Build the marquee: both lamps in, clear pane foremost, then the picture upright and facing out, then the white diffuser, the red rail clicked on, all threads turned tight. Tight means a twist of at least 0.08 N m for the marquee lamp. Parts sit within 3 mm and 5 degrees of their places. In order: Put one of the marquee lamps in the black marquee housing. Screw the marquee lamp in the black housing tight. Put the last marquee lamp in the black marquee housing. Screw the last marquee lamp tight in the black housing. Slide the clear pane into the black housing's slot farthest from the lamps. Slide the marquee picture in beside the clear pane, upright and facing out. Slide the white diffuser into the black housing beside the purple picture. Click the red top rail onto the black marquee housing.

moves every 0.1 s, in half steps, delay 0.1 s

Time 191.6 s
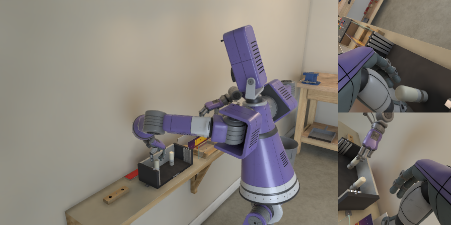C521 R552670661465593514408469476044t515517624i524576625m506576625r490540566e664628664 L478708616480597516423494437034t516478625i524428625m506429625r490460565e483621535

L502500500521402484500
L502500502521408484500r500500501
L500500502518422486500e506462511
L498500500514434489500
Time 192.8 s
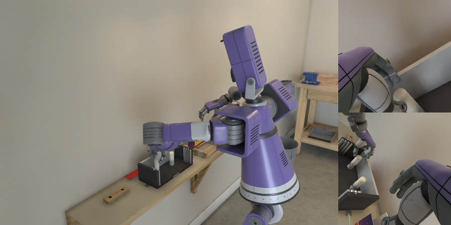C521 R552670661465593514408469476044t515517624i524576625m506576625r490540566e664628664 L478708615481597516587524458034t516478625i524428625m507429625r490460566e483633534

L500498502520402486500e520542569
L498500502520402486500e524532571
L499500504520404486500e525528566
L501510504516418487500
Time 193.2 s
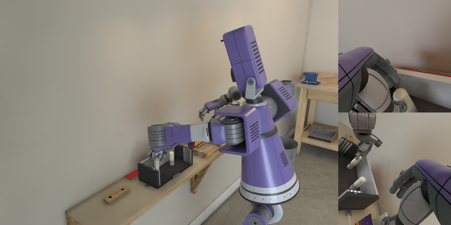C521 R552670661465593514408469476044t515517624i524576625m506576625r490540566e664628664 L478708615481597517594514530034t516478625i524428625m507429625r490460566e488641548

L500526502511444492500
L498522500507470496500
L498510500504488499500
L500502500
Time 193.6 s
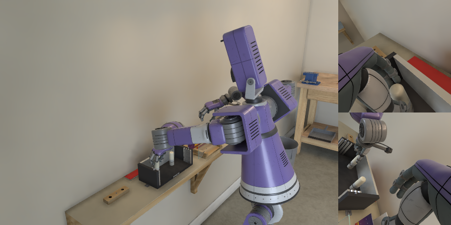C521 R552670661465593514408469476044t515517624i524576625m506576625r490540566e664628664 L478712615480597517582507556034t516478625i524428625m507429625r490460566e491647553

hold
Lt499498499i500501500
Lt499493499i500505500m500505500
hold
Lt500496500i500505500m500505500
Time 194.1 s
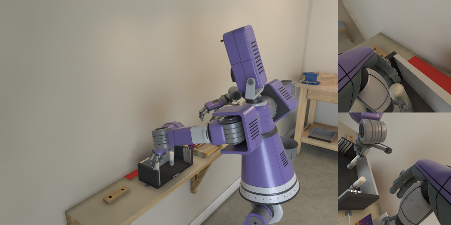C521 R552670661465593514408469476044t515517624i524576625m506576625r490540566e664628664 L478712615480597517583507556028t515474624i524431626m507431625r490460566e491647553

Lt500502500i500505500m500505500
Li500505500m500505500
Lt501500500i500501500m499500500
Lt501495499i499502499m500501499r500500499
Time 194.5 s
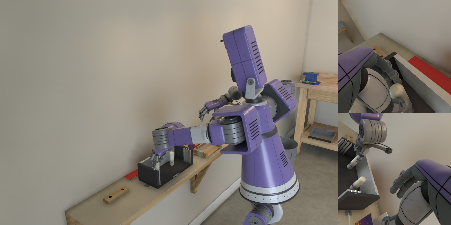C521 R552670661465593514408469476044t515517624i524576625m506576625r490540566e664628664 L478712615480596517583507556023t515474624i524436626m507436626r490460566e491647553

Lt501490498i499504498m500503498r500500497
Lt501488497i499506498m500505498
Lt501490498r500500497
L500500502496514503500r500500497
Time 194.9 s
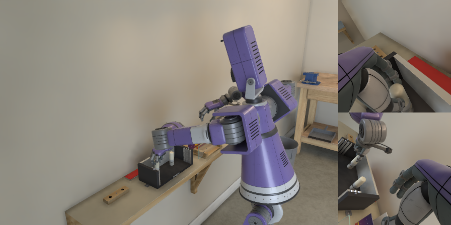C521 R552670661465593514408469476044t515517624i524576625m506576625r490540566e664628664 L478712615480597517583507556021t515472624i524435625m506436625r490460563e491647553

L500500502491536506500e489480488
L498500500488562511500r500500497
L498500500483586516500i499507498m500505498
L498500500481598516500r500499497e475456446
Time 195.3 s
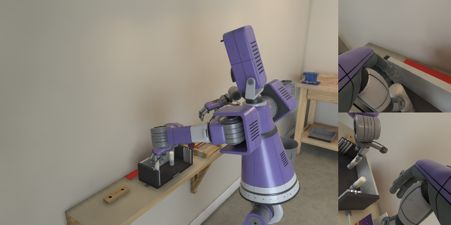C521 R552670661465593514408469476044t515517624i524576625m506576625r490540566e664628664 L478712615480597517596516524020t515471624i524435625m506436625r490460560e487642547

L498500500479602516500
L498500500479600518500e482454438
L500500502479602518500t500491498r500499498
L500500502481602516500e490474429
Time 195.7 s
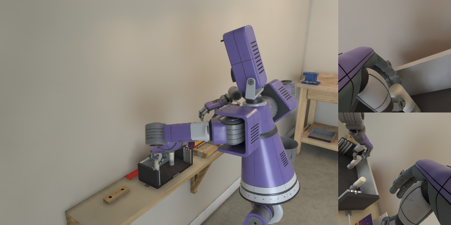C521 R552670661465593514408469476044t515517624i524576625m506576625r490540566e664628664 L478712615480597516582526449021t516472624i524435625m506436625r490459557e483631533

L500502502481602516500e493484432
L500500502481602518500e497462466
L500500502481600518500
L500500502481602516500i499505499r500499500
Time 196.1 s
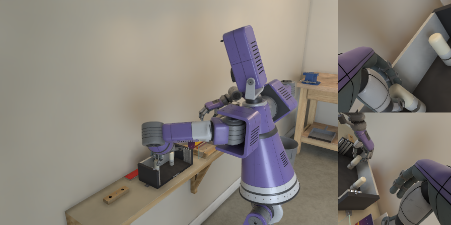C521 R552670661465593514408469476044t515517624i524576625m506576625r490540566e664628664 L478712615479596516519520404021t515472624i524436625m506436625r490458556e482623526

L500500502479602516500
L500500502479600516500
L503498504479600516500e510490561
L502500502479602516500e505524548
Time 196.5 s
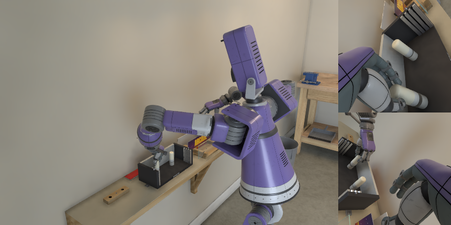C521 R552670661465593514408469476044t515517624i524576625m506576625r490540566e664628664 L478712616480596518445504417021t516473624i524437625m506437624r490457556e484615538

L502500500477600517500t499488497i500504499m500502499e505544544
L502500500477600517500e510552549
L500502500477600519500e519546564
L500502500481590516500e523536565
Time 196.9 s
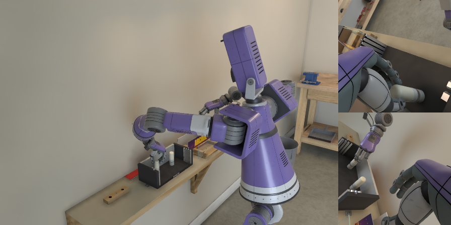C521 R552670661465593514408469476044t515517624i524576625m506576625r490540566e664628664 L478712616480597517404484479021t515472624i524436625m506437624r490457556e486625549

L502502500482576514500
L502502500488550511500
L500502500495520505500
hold
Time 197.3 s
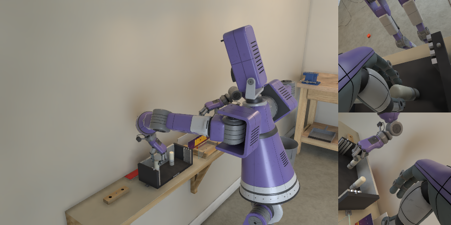C521 R552670661465593514408469476044t515517624i524576625m506576625r490540566e664628664 L478712616480597517407476527021t515472624i524436625m506437624r490457556e490627558

L500502500500500500500
hold
Lt500489497
Lt500495499i499502500m500502500
L500502500500502502500t500501500i500499500m500499500
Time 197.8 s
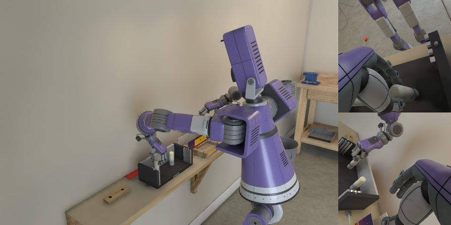C521 R552670661465593514408469476044t515517624i524576625m506576625r490540566e664628664 L478712616481597517407477528022t515473624i524436625m506437624r490457556e490628558

hold
L500500500498502502500t500501500i500498500m500498500
L500490500502492500500t500502500i500498500m500497500
L500474500505478495500t500503500i500497500m500496500
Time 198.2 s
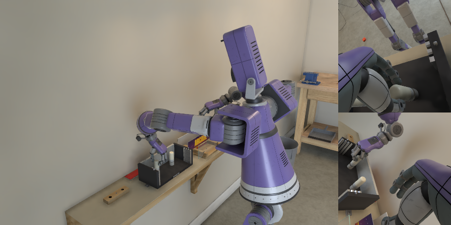C521 R552670661465593514408469476044t515517624i524576625m506576625r490540566e664628664 L478712616480597516407476527026t515475625i524433625m506434624r490457556e490627558

L500474500511452492500t500504500i500495500m500495501r500502504
L500488500516424487500t500502500r500503506
L500498498519410484500r500503507
L498500498519404484500m500499500r500501506
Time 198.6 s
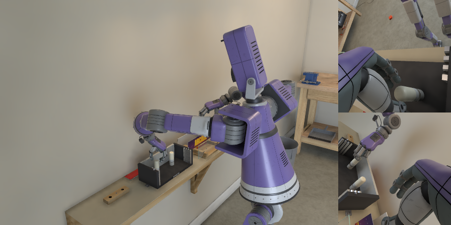C521 R552670661465593514408469476044t515517624i524576625m506576625r490540566e664628664 L478708615480597516404484475034t515478625i524429625m506430625r490460562e485624544

L500500500521404482500m500499500
L500500500521402482500
L500500500521402484500r500500501
L502500502521404484500i499500500
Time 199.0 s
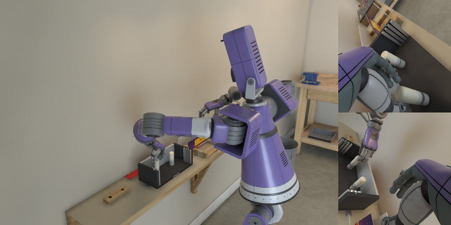C521 R552670661465593514408469476044t515517624i524576625m506576625r490540566e664628664 L478708616480597516445502416034t515478625i524429625m506429625r490460565e483619530

L502498502520420486500
L498498500515442491500e504470511
L498500498509454492500
L497502496507458493500e499506496
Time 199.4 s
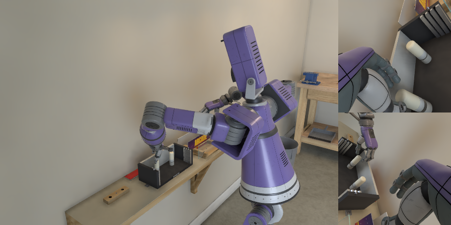C521 R552670661465593514408469476044t515517624i524576625m506576625r490540566e664628664 L479708615480597516492515401034t515478625i523428625m506429625r490460566e484611533

L498498500509458494500
L500502502512440489500e492542479
L503502504517416484500e488580470
L500502498519404484500e494596479
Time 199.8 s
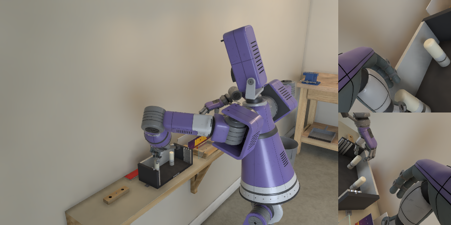C521 R552670661465593514408469476044t515517624i524576625m506576625r490540566e664628664 L479708616481597517538523410034t515478625i523428625m506429625r490460566e482620529

L497500496520402486500
L498500498520404486500
L500500502519404484500e511546563
L498500502519404484500
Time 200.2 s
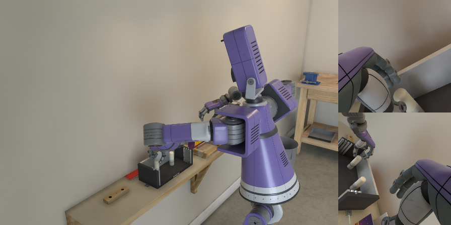C521 R552670661465593514408469476044t515517624i524576625m506576625r490540566e664628664 L478708615481597516590524464034t515478625i523428625m506429625r490460566e484635536

L498500502520404486500e520540569
L500498502520402486500e524528571
L501500504520406486500
L501512504516426489500e524530548
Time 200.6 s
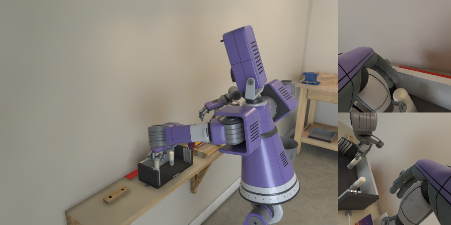C521 R552670661465593514408469476044t515517624i524576625m506576625r490540566e664628664 L479708615481597517593512536034t515478625i523428625m506429625r490460566e488642549

L498528502509452494500
L498520500504476497500
L500508500502492500500
hold
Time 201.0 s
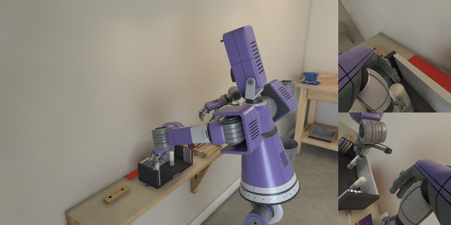C521 R552670661465593514408469476044t515517624i524576625m506576625r490540566e664628664 L479712615480597516582507556034t515478625i523428625m506429625r490460566e491646553

hold
Lt500497500i500502500m500502500
Lt500494500i500505500m500505500
hold
Lt500495500i500505500m500505500
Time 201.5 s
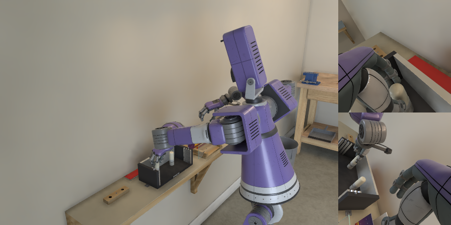C521 R552670661465593514408469476044t515517624i524576625m506576625r490540566e664628664 L479712615480597517582507556026t515473625i523432625m506433625r490460566e491646553

Lt500495500i500505500m500505500
Lt501500500i500505500m500505500
Lt501497499i500502499m500501499
Lt501492498i500503499m500502499r500500499
Lt501487496i499504498m500503498r500500497
Lt501487496i499506498m500504498
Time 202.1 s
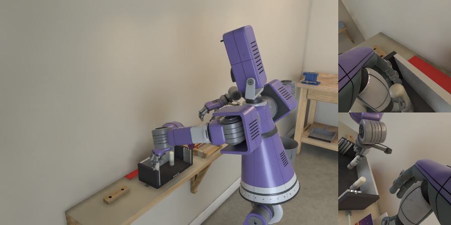C521 R552670661465593514408469476044t515517624i524576625m506576625r490540566e664628664 L478712615480597517582507556021t515472625i524435625m506436625r490460565e491646553

L498500500500502500500m500505498r500500497
L498498500495522503500r500500497
L498498500491546508500t501488497
L498500500486570513500r500500497e481470465
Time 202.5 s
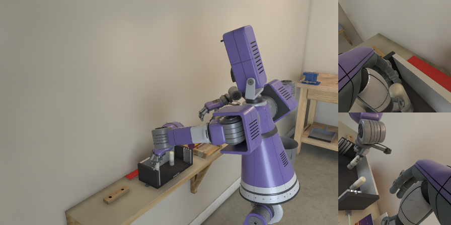C521 R552670661465593514408469476044t515517624i524576625m506576625r490540566e664628664 L478712615480597516588510546020t515471624i524435625m506436625r490460561e489645551

L498498500483590516500
L498500500479600518500r500499497e475454444
L498500500479602518500
L498500502479602516500e479452437
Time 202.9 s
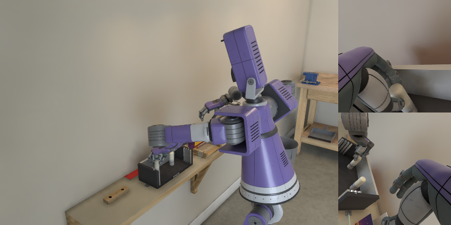C521 R552670661465593514408469476044t515517624i524576625m506576625r490540566e664628664 L478712615480597516595523480021t515471624i524435625m506436625r490459558e484636539

L498500502481602516500r500499499e486466429
L500500502481602516500e491484422
L498500502481604518500
L500500502481602518500m500506498r500499499e497448484
